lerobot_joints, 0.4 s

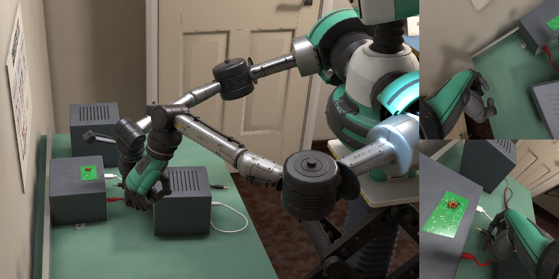R joints 71 16 -77 50 -133 100 -45, 593 -196 826, 6 13 -99, -19 -97 -14, 0, tips 18 35 106, 19 55 108, 6 45 62, -10 43 56, -22 42 51. L joints 84 27 -81 84 64 -87 68, 547 67 955, -34 -7 -94, -92 -21 34, 10, tips 17 -29 107, 17 -65 108, 7 -44 74, -10 -40 66, -21 -39 60. Torso joints 286. Base. Camera 647 1110 1710, -18 -85 -49, -98 18 5
{"right_j1.pos": 71.4, "right_j2.pos": 15.6, "right_j3.pos": -76.9, "right_j4.pos": 49.8, "right_j5.pos": -133.1, "right_j6.pos": 99.8, "right_j7.pos": -44.6, "right_grip.pos": 0, "right_thumb_x.pos": 18.4, "right_thumb_y.pos": 35.4, "right_thumb_z.pos": 106.3, "right_index_x.pos": 19.1, "right_index_y.pos": 55.5, "right_index_z.pos": 108.3, "right_middle_x.pos": 6.4, "right_middle_y.pos": 45.1, "right_middle_z.pos": 62.5, "right_ring_x.pos": -9.9, "right_ring_y.pos": 43.2, "right_ring_z.pos": 55.7, "right_little_x.pos": -21.8, "right_little_y.pos": 42.0, "right_little_z.pos": 50.7, "left_j1.pos": 84.2, "left_j2.pos": 27.0, "left_j3.pos": -81.0, "left_j4.pos": 83.7, "left_j5.pos": 64.4, "left_j6.pos": -86.9, "left_j7.pos": 68.5, "left_grip.pos": 11, "left_thumb_x.pos": 17.2, "left_thumb_y.pos": -29.1, "left_thumb_z.pos": 106.6, "left_index_x.pos": 17.5, "left_index_y.pos": -65.2, "left_index_z.pos": 107.9, "left_middle_x.pos": 6.6, "left_middle_y.pos": -43.8, "left_middle_z.pos": 73.6, "left_ring_x.pos": -9.8, "left_ring_y.pos": -40.3, "left_ring_z.pos": 65.9, "left_little_x.pos": -21.5, "left_little_y.pos": -38.8, "left_little_z.pos": 59.8, "t1.pos": 286.2, "forward.pos": 0.0, "left.pos": 0.0, "turn_left.pos": 0.0}

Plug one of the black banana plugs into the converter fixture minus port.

{"right_j1.pos": 71.2, "right_j2.pos": 13.7, "right_j3.pos": -77.1, "right_j4.pos": 46.5, "right_j5.pos": -133.3, "right_j6.pos": 98.9, "right_j7.pos": -43.6, "right_grip.pos": 0, "right_thumb_x.pos": 18.4, "right_thumb_y.pos": 39.4, "right_thumb_z.pos": 104.3, "right_index_x.pos": 19.9, "right_index_y.pos": 50.5, "right_index_z.pos": 105.3, "right_middle_x.pos": 6.4, "right_middle_y.pos": 44.3, "right_middle_z.pos": 62.9, "right_ring_x.pos": -10.1, "right_ring_y.pos": 43.5, "right_ring_z.pos": 55.5, "right_little_x.pos": -21.4, "right_little_y.pos": 42.0, "right_little_z.pos": 50.7, "left_j1.pos": 84.2, "left_j2.pos": 27.0, "left_j3.pos": -81.0, "left_j4.pos": 83.7, "left_j5.pos": 64.4, "left_j6.pos": -86.9, "left_j7.pos": 68.4, "left_grip.pos": 11, "left_thumb_x.pos": 17.5, "left_thumb_y.pos": -28.8, "left_thumb_z.pos": 106.3, "left_index_x.pos": 17.5, "left_index_y.pos": -65.6, "left_index_z.pos": 108.0, "left_middle_x.pos": 6.6, "left_middle_y.pos": -43.6, "left_middle_z.pos": 73.0, "left_ring_x.pos": -9.8, "left_ring_y.pos": -40.3, "left_ring_z.pos": 65.8, "left_little_x.pos": -20.8, "left_little_y.pos": -39.0, "left_little_z.pos": 59.3, "t1.pos": 286.3, "forward.pos": 0.0, "left.pos": -0.1, "turn_left.pos": 0.0}
